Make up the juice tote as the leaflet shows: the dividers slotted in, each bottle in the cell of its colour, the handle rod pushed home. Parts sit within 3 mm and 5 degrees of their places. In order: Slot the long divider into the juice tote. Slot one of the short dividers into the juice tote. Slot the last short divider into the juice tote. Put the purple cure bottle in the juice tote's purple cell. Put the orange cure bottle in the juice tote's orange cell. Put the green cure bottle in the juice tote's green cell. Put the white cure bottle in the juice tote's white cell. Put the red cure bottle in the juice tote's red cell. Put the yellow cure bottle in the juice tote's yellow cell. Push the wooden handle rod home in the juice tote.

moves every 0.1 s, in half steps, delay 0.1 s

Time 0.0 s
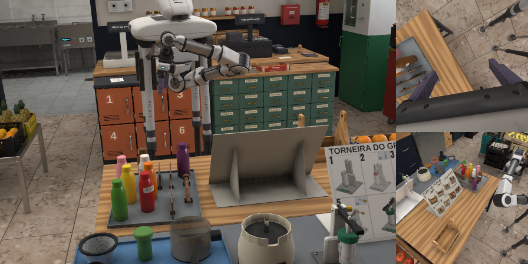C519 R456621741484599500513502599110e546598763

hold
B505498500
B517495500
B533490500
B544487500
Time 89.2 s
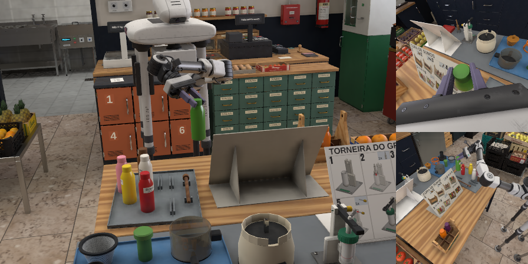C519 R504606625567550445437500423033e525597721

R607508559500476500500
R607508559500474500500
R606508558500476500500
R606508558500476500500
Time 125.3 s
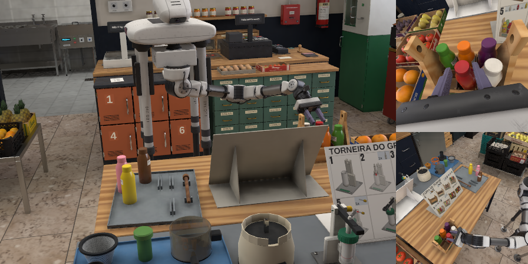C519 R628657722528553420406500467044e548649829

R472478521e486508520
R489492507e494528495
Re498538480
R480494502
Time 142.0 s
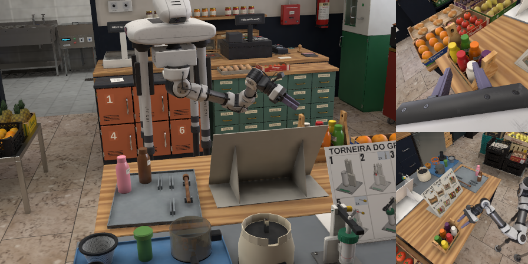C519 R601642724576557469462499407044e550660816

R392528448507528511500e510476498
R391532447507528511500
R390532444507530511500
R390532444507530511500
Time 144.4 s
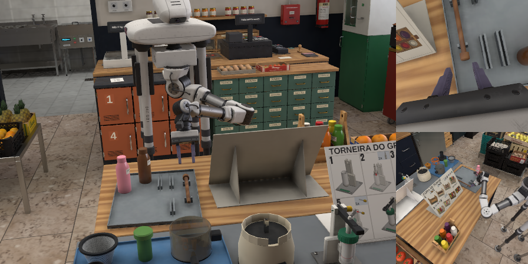C519 R481681663504587450400500491044e546656746

R501510493
hold
R500500500
hold
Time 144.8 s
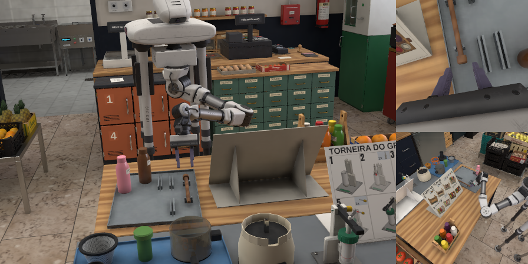C519 R481682661504586450400500492044e546656746

hold
R500506497
R501512493500500500503
R500524487
R500532482500500500496
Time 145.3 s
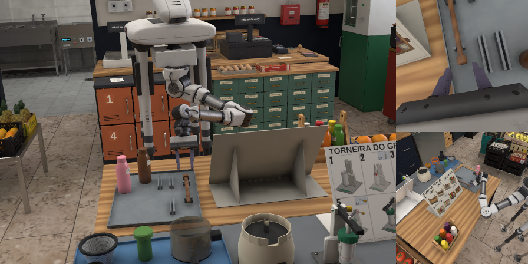C519 R481685660504587450400500492044e546657745

R500536479
R501536480500500500495
R500528484500500500505
R501518490
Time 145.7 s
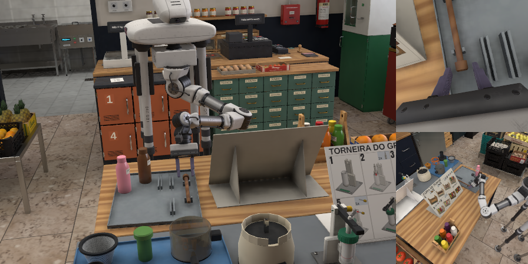C519 R481692656504587450400500492039e544660745

R500508494
hold
hold
R500500500500500500461
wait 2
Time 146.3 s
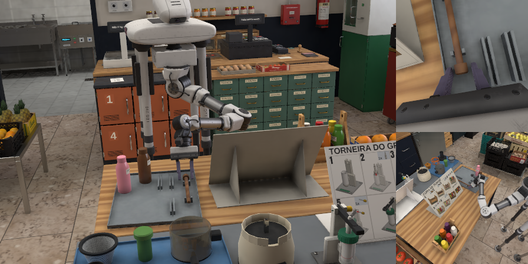C519 R481693655504587450400500492039e544660745

hold
hold
hold
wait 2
R500490500
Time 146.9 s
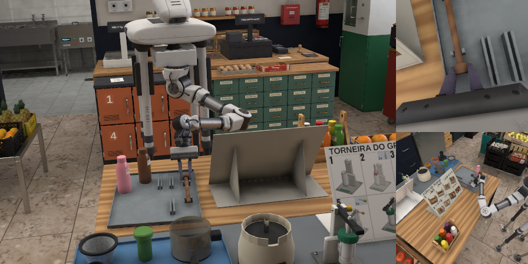C519 R481693655504587450400500492024e544660745

R500480500
R500464500
R500448500
R500428500
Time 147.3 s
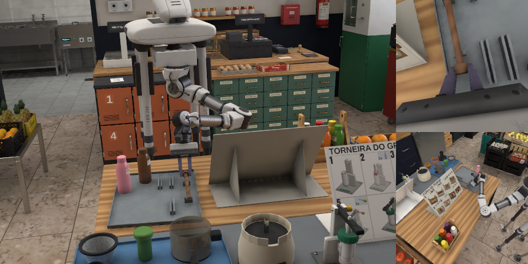C519 R481686655504587450400500492024e544657743

R499412502
R499396502
R500386500
R500382500
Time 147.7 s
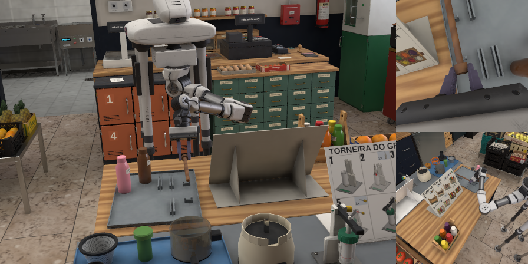C519 R481666656504587450400500492024e545646738

R500382500
R501384498e502404486
R503386500e501398490
R509396505500494500500e505394507
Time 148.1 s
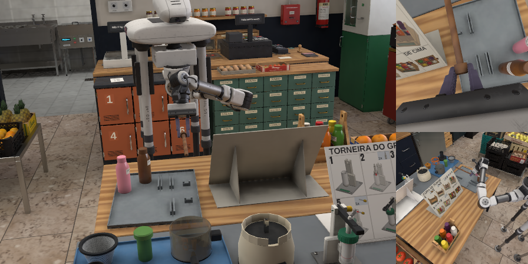C519 R481641656504587450400500492024e545628734

R517414511500488500500e506412515
R529436519500480500500e508418528
R541458526500472500500e515426541
R554486535500464500500e520434556
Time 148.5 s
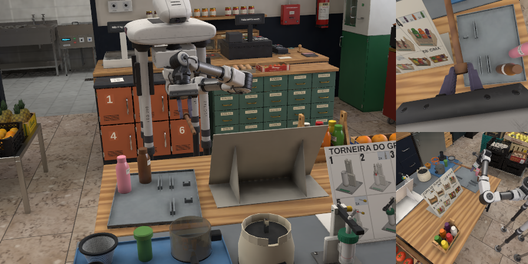C519 R486628660510587451402500479024e546610740

R564506541500456500500e522448561
R575524548500450500500
R580532552500446500500e521472562
R582536551500444500500e515466563
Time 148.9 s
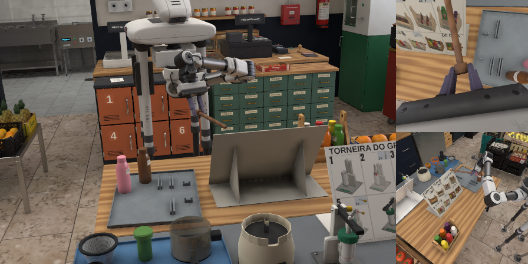C519 R501631669526587457415499447024e551603752

R581536553501442498500e513472556
R581538553500442500500
R582538551500444500500
R584538550500444500500
